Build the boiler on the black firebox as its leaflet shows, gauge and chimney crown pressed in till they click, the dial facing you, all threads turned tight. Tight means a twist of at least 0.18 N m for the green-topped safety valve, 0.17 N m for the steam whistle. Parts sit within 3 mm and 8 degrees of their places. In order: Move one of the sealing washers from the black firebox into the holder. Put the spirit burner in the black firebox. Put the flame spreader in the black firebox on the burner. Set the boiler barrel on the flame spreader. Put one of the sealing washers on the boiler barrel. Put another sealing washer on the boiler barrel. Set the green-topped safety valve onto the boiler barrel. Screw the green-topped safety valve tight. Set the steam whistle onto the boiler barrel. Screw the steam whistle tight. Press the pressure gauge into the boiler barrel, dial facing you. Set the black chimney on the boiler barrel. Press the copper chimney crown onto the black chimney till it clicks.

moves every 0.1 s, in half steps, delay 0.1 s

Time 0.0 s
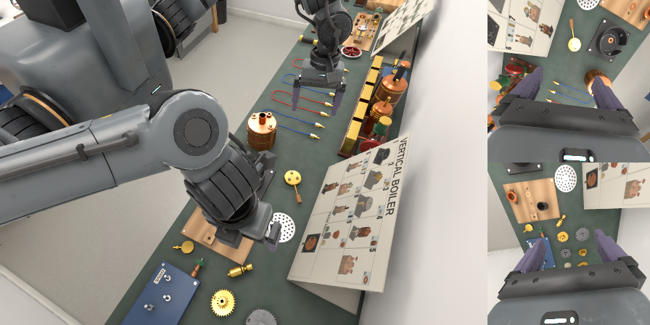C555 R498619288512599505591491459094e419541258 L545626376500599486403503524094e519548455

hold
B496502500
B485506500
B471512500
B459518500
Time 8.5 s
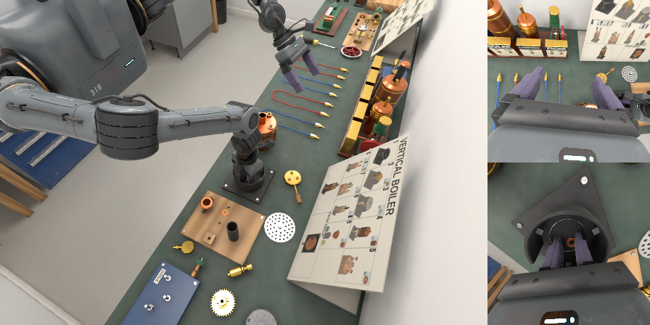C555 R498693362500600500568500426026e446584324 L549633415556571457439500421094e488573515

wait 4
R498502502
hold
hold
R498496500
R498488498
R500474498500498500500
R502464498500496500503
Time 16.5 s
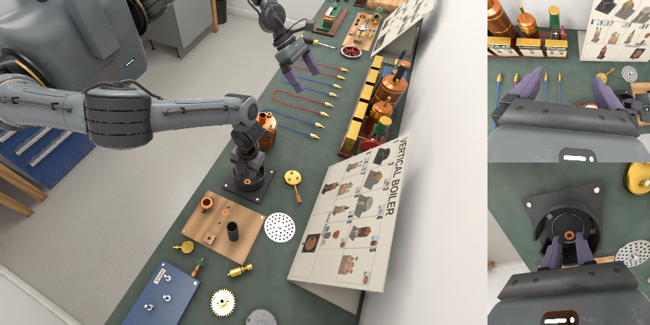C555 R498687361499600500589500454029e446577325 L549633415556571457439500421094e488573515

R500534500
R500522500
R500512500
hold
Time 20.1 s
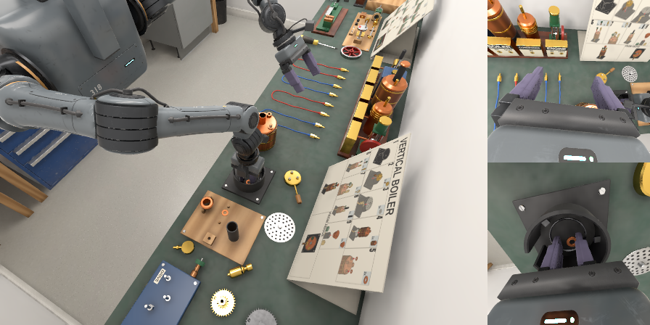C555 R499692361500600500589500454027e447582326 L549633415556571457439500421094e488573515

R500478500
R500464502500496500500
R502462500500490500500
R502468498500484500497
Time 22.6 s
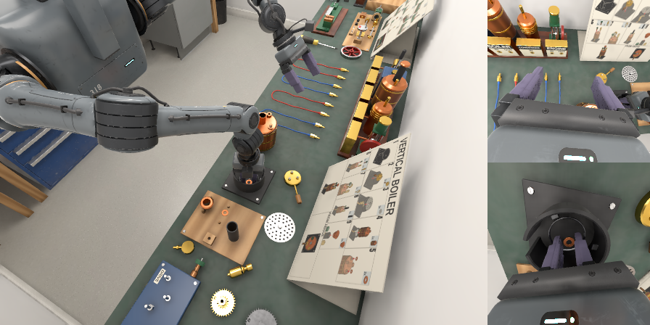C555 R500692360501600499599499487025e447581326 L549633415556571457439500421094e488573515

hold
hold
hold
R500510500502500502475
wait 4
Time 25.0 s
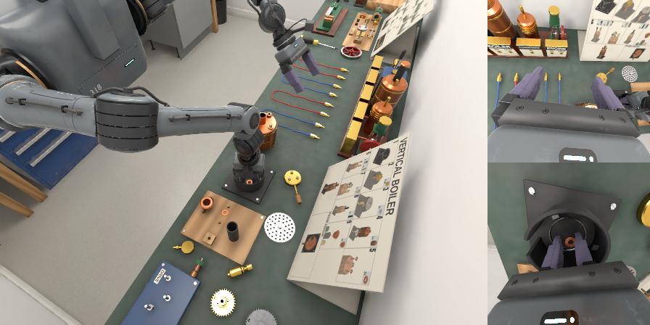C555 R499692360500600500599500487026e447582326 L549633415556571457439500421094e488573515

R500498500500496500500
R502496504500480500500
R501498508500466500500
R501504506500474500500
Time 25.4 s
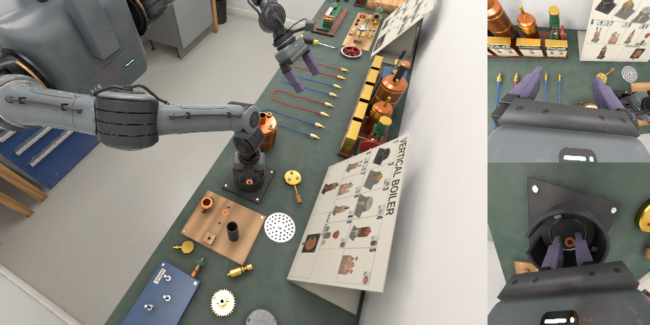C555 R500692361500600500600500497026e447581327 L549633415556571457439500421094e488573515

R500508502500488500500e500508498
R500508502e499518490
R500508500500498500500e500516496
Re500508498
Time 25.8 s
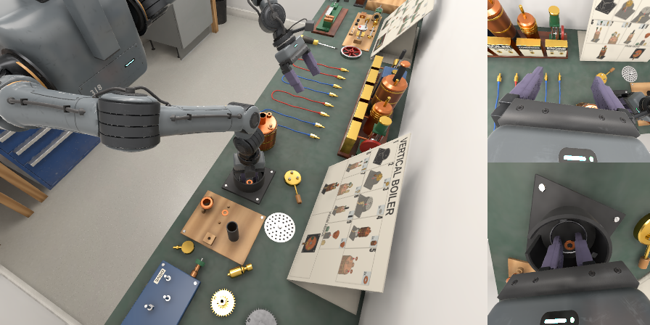C555 R500693362500600500600500506026e447582327 L549633415556571457439500421094e488573515

hold
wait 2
R500504500500500500474
hold
hold
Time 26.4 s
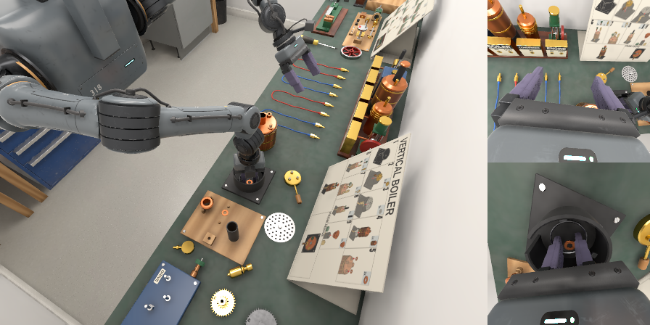C555 R500693362500600500600500507026e447583327 L549633415556571457439500421094e488573515

hold
hold
hold
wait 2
R498496500 L499506492498492504500
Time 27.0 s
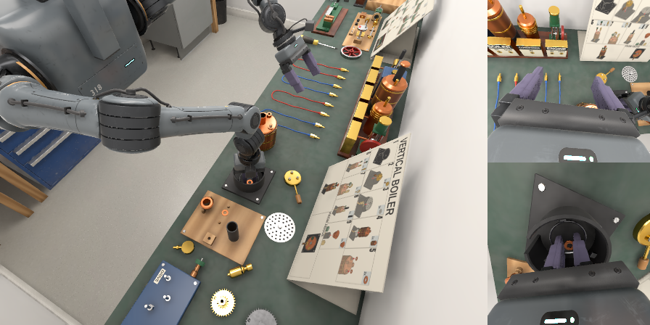C555 R500693362500600500600500507020e447583327 L549633415556571457439500421094e488573515

R500484500 L500512482495484508460
R502464498 L499522468491472515460
R502446498 L496532455488460523460
R499434494502504498500 L495540445485454527500
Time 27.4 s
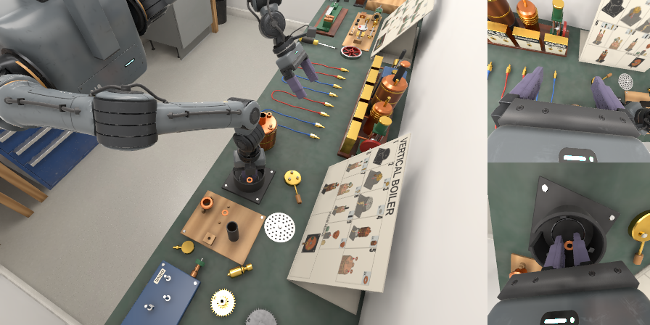C555 R500688362500600500600500507020e447580326 L549637410556574462453490412094e492571509

R495430486504508496500 L495542441485450527500
R493434471509518493500 L493544441483448527460e538488395
R490442455513530489500 L491542441483446529500
R487450441517540486500 L491542441483446529500
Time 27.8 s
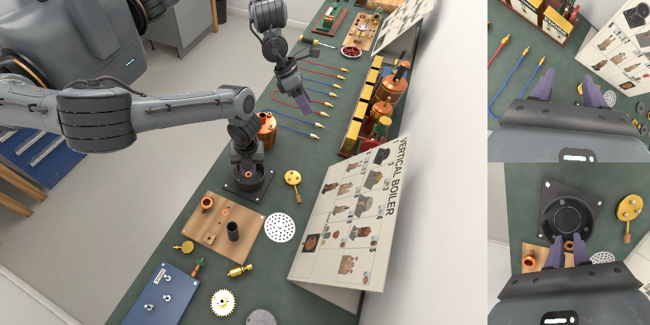C555 R499673357505600505600495497020e442571318 L548647397552581474493474404054e502568488

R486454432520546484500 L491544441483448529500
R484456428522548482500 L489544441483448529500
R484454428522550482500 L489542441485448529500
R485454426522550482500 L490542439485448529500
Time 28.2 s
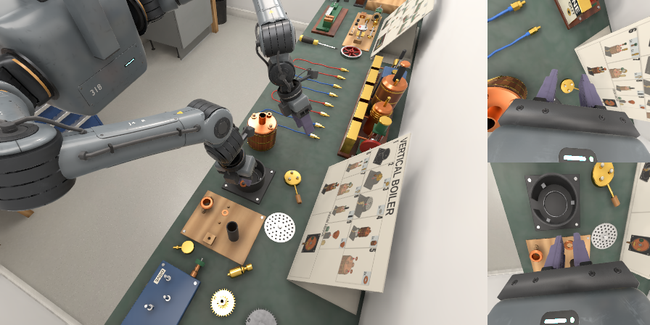C555 R496663342521596515591486461020e425569296 L546656384541589483538466414043e506571468

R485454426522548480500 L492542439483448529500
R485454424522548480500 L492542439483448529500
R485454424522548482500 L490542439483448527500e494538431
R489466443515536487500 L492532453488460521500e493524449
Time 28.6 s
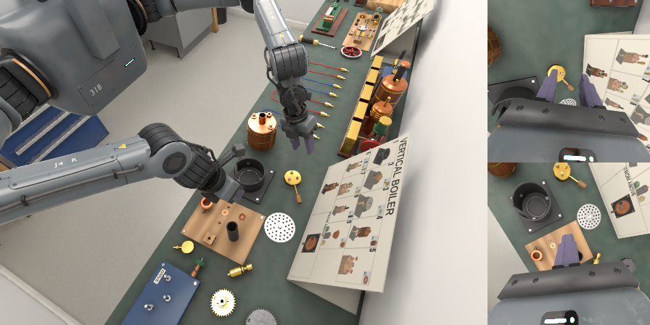C555 R492652325542589519567484428000e403571279 L544666370527595485575470441043e507580451

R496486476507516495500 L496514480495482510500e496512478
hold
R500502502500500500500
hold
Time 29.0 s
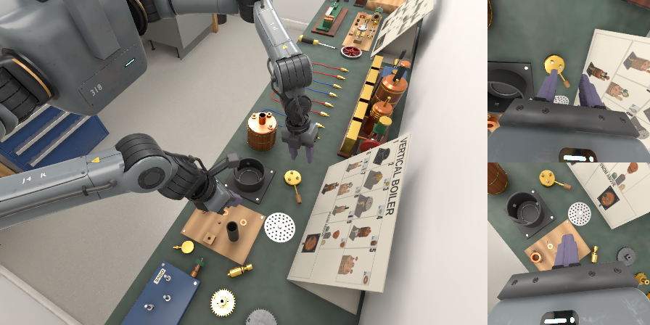C555 R491649320548586518557485419000e393573275 L543669366523596485584473453043e506583444

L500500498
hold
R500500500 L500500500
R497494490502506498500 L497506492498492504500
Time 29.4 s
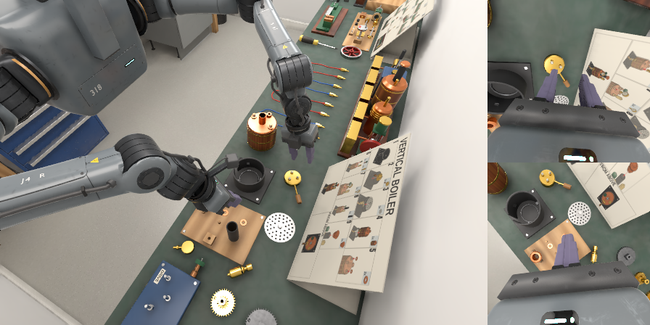C555 R491649320548586518557485419000e393573275 L543669366523596485584473453043e506583444

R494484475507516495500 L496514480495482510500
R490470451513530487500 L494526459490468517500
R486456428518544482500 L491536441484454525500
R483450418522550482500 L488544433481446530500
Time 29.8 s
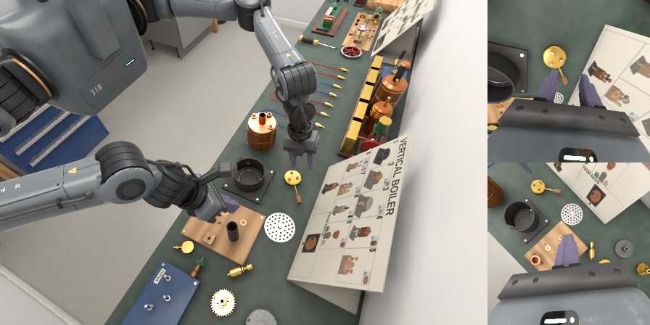C555 R490644312556581515541488410000e386574272 L542673359516597483593479471043e505587439

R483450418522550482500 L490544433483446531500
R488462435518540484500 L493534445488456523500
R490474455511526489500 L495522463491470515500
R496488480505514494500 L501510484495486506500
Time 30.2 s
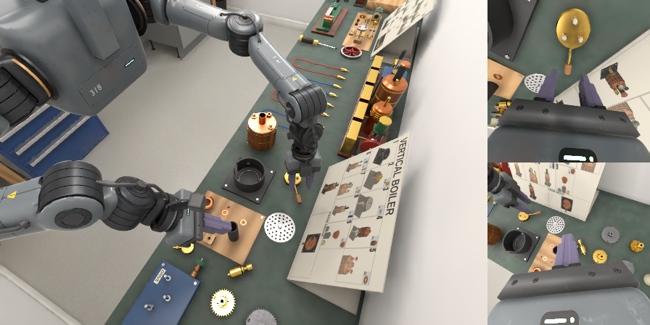C555 R486635296569572505509499400000e368578269 L540681346504597476600498508043e499597424

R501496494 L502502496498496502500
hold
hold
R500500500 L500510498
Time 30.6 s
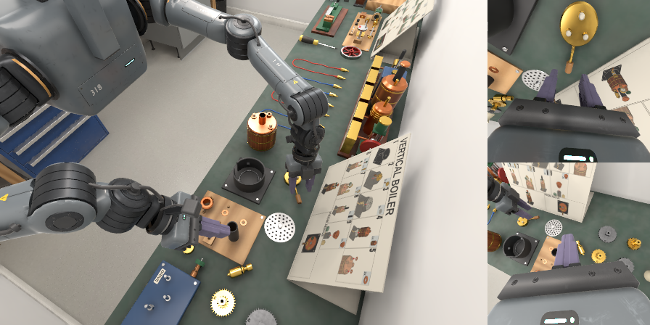C555 R486633294571571503504500400000e366579269 L540682345503597474599500512043e498599422

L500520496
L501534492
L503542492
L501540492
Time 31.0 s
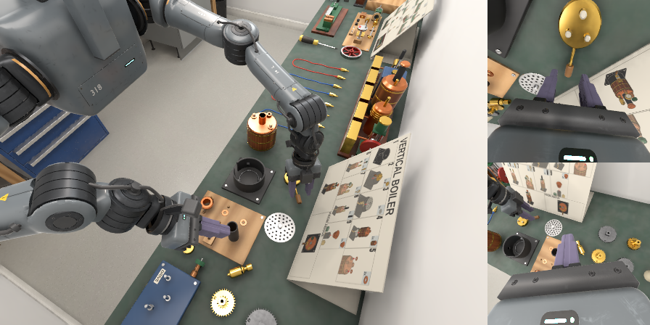C555 R486633294571571503504500400000e366579269 L540688344503597474599500512043e496601419

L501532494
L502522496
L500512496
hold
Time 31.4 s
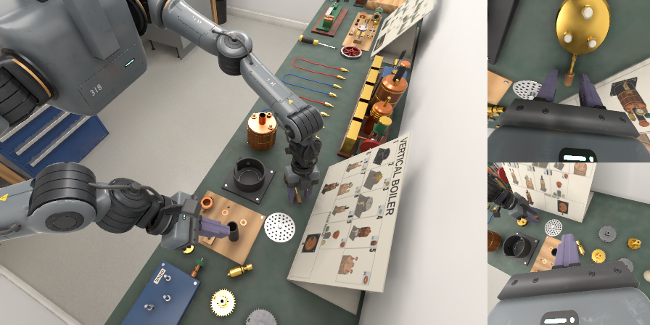C555 R486633294570571503505499400000e366579269 L540694343503597474599500512043e491605414

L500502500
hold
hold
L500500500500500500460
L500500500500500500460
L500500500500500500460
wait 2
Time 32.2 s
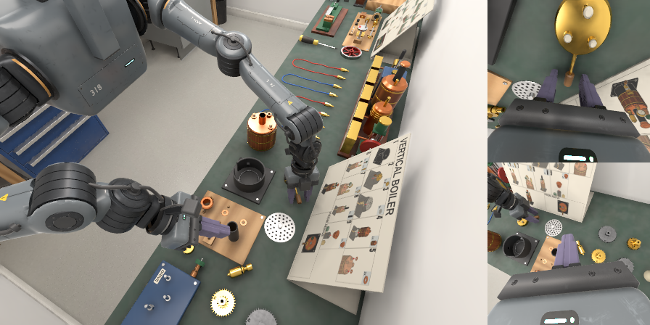C555 R486633294570571503505500400000e366579269 L540694342503597474599500512043e491606413

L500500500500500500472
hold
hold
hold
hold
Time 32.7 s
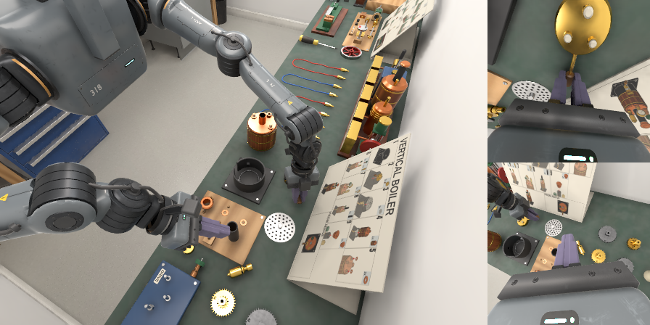C555 R486633294570571503505500400000e366579269 L540694342503597474599500512015e491606413

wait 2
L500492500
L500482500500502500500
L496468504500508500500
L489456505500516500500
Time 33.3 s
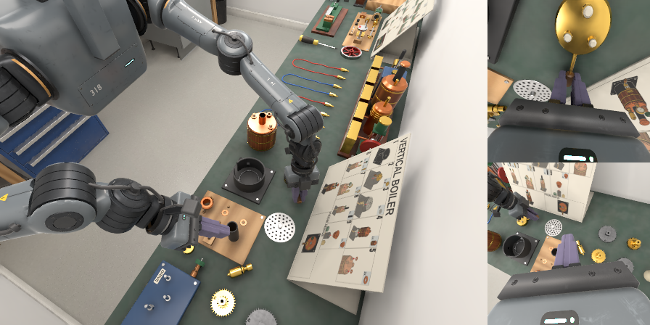C555 R486634294570571503505500400000e366579269 L540693342503597474599500511015e492605414

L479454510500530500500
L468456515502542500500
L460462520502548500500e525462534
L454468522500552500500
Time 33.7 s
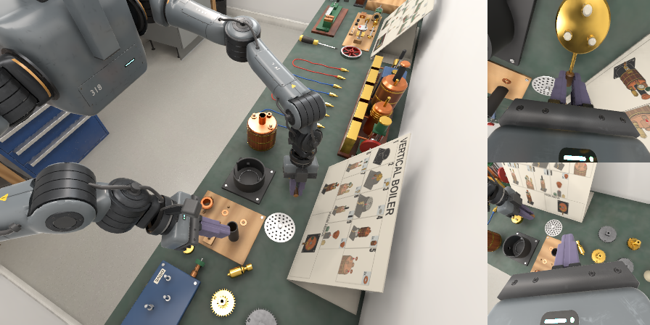C555 R486633294571571503505500400000e366579269 L536683344498597474599500490015e498599422

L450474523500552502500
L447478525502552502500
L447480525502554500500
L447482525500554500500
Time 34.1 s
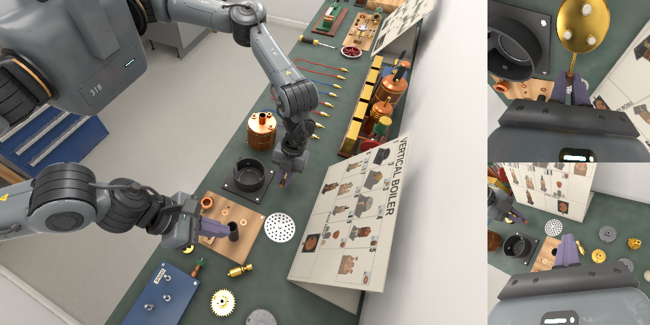C555 R486634294570571503505500400000e366579269 L525677349487597477588500452015e502592430

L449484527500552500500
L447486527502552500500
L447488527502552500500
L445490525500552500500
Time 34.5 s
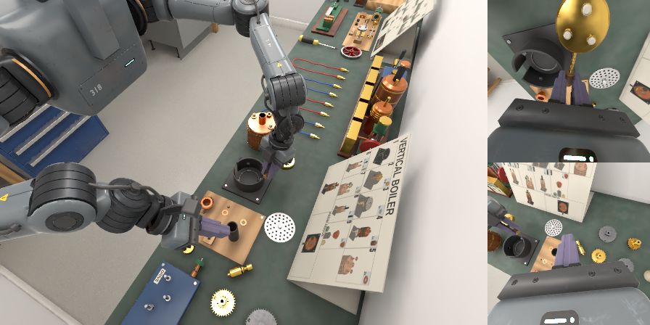C555 R486634294570571503505500400000e366579269 L513674355480597484561500421015e504588434

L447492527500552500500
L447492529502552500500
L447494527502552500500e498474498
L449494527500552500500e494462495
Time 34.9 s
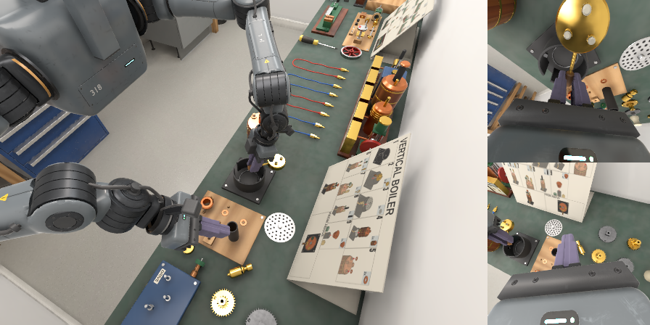C555 R486633294570571503505500400000e366579269 L501672361475597494525500403015e504584436

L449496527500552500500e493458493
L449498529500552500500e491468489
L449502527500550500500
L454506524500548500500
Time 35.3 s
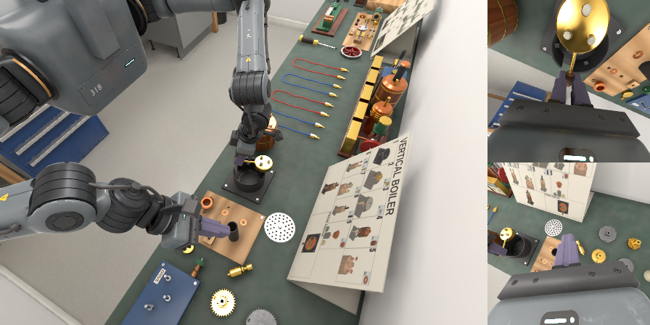C555 R486633294571571503505500400000e366579269 L489671368474597504484500401015e503576434

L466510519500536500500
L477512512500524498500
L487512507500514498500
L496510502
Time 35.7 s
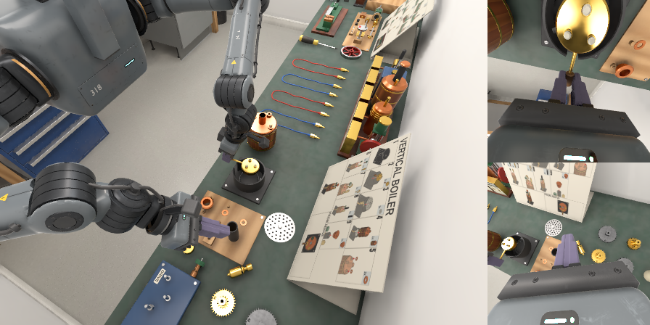C555 R486633294570571503505500400000e366579269 L481673372477597511457500410015e501575432

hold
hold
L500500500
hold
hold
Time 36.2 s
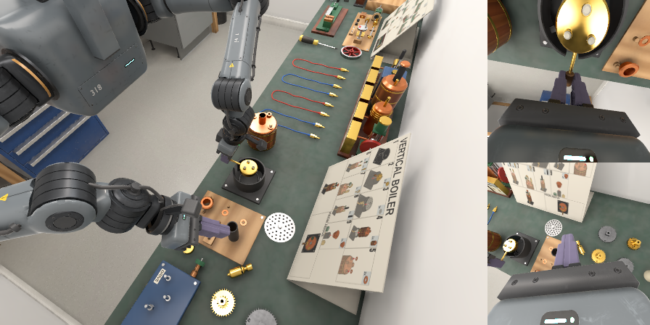C555 R486633294570571503505500400000e366579269 L481675372477597512455500411015e501576431

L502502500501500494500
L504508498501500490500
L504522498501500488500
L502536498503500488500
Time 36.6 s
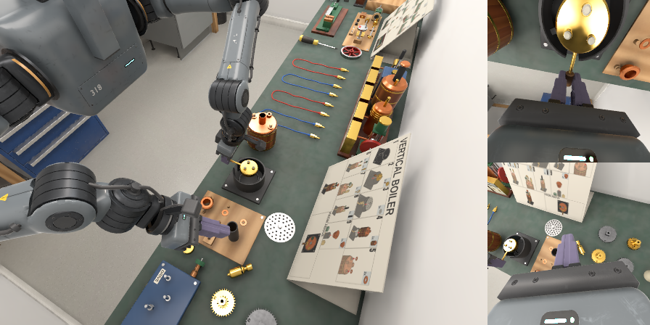C555 R486633294570571503505500400000e366579269 L481676372481597512455503411015e501576430

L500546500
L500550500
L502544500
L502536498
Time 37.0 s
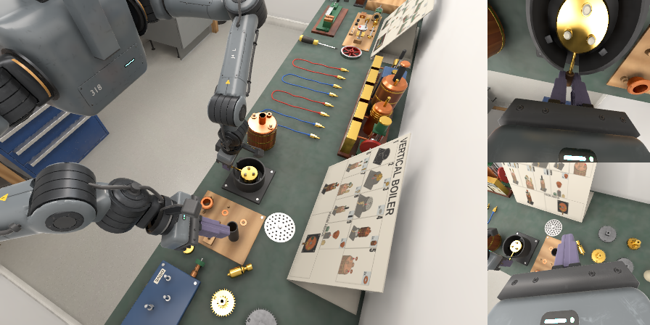C555 R486634294570571503505500400000e366579269 L481687372485598514455506411015e500581427

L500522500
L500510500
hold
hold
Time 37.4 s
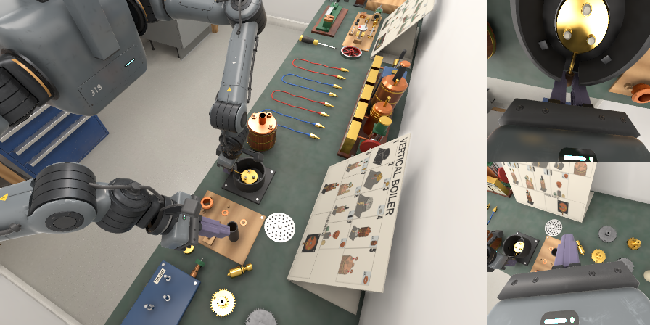C555 R486633294570571503505500400000e366579269 L481691372485598514455506411015e500585426

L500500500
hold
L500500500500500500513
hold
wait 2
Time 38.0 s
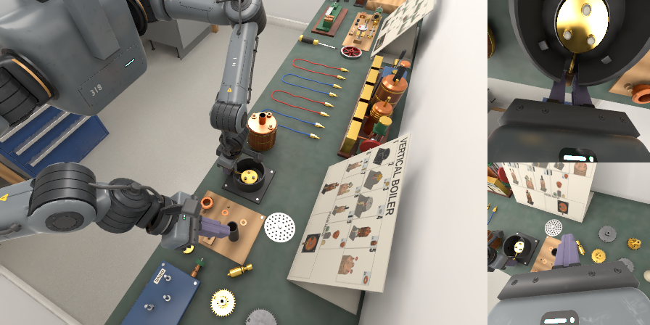C555 R486633294570571503505500400000e366579269 L481691372485598514455506411025e500585426

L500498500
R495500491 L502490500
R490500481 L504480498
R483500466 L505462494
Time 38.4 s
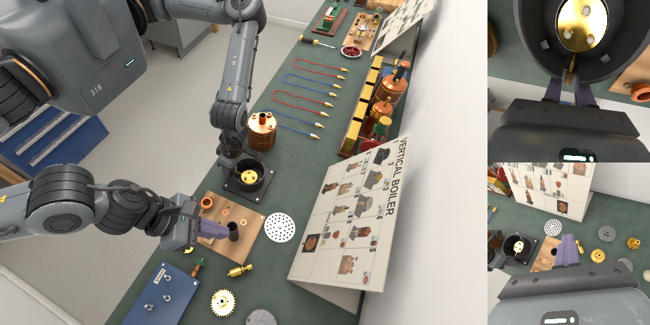C555 R485633293570571503505500400000e365579269 L482690372485598514455506411028e500584426

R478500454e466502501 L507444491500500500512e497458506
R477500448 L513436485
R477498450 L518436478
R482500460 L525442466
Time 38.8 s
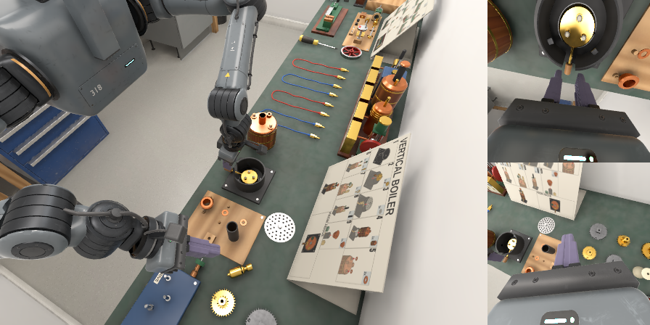C555 R481633283571571503505500400000e359580269 L484677369485598513455505411028e499577426

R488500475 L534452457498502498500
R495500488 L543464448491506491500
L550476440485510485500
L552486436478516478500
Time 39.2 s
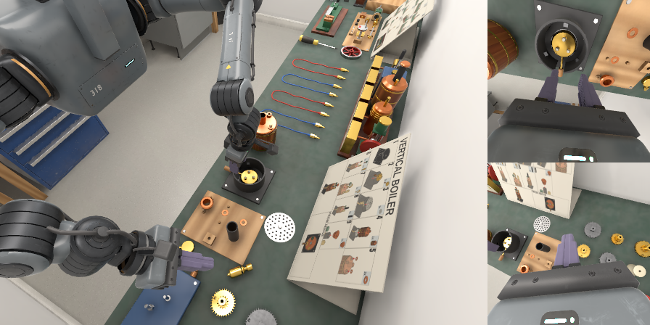C555 R478633278571571503505500400000e355582270 L492668359490599509453503412040e496571422

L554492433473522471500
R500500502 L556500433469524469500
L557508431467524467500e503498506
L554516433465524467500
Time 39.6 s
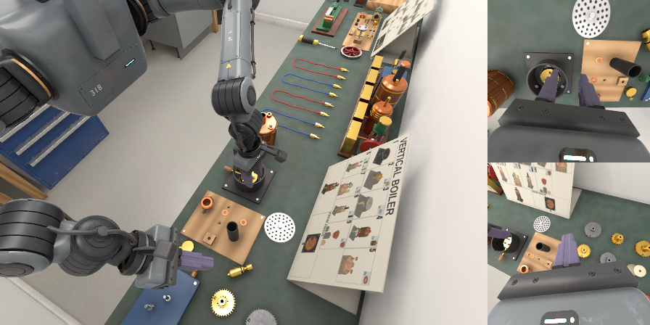C555 R478633278571571503505500400000e355582270 L504667344511599489439497421040e494569420

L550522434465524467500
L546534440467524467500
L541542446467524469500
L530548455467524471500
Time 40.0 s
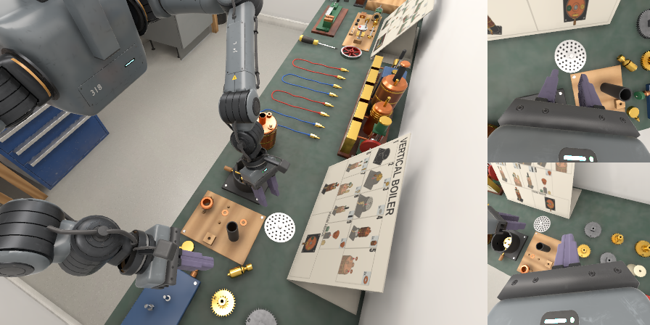C555 R478634278571571503505500400000e355582270 L515672330530587461425496434040e496573421

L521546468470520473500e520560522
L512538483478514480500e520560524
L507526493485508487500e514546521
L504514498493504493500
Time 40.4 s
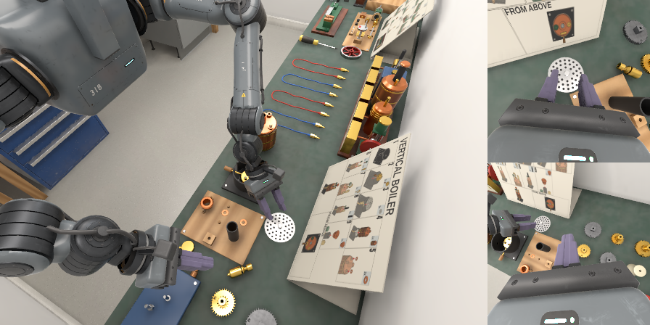C555 R478634278571571503505500400000e355582270 L520681324537573442416499445040e500585425

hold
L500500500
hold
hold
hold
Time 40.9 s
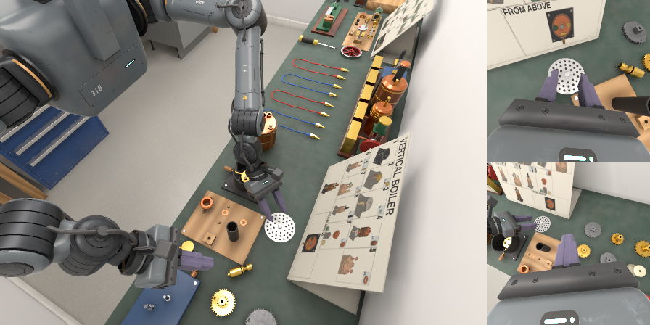C555 R478633278571571503505500400000e355582270 L520682324538571440416500446040e500588427

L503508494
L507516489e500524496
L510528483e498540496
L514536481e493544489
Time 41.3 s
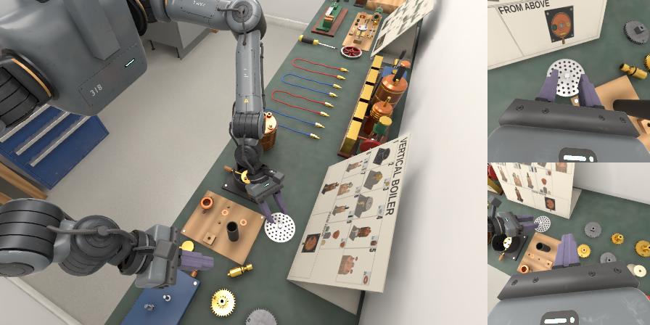C555 R478633278571571503505500400000e355582270 L521685322538571440416500446040e500590426

L512534481
L512526483
L507518489
L503510494
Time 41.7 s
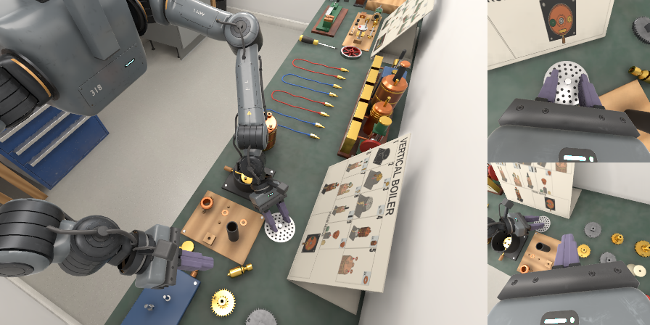C555 R478633278571571503505499400000e355582270 L524692318538571440416500446040e498598423

hold
hold
hold
L502500500500500500460
hold
